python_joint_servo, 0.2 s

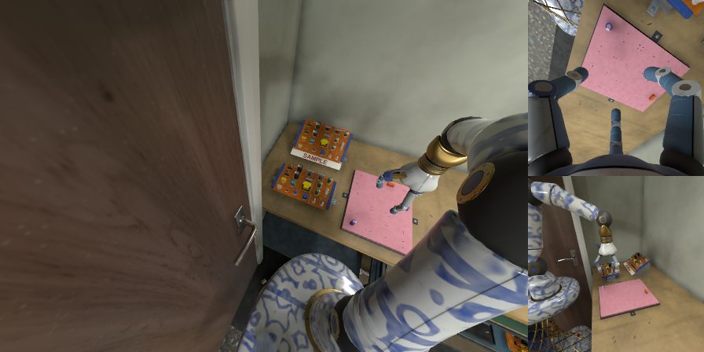R joints -17 11 -30 109 7 61 -16, 446 -66 170, -1 0 -100, 100 -1 -1, 88, tips 0 -52 146, 45 26 147, -45 26 147. Torso joints 537. Base. Camera 6 183 678, 53 25 -81, 43 -90 0
arm.servo_j([-0.299, 0.198, -0.531, 1.909, 0.117, 1.073, -0.274])
arm.gripper.move(0.088)
arm.move_thumb(0.000, -0.052, 0.146)
arm.move_index(0.045, 0.026, 0.147)
arm.move_middle(-0.045, 0.026, 0.147)
torso.move(0.537)
base.move(0.000, 0.000, 0.000)

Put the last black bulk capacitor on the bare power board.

finish()
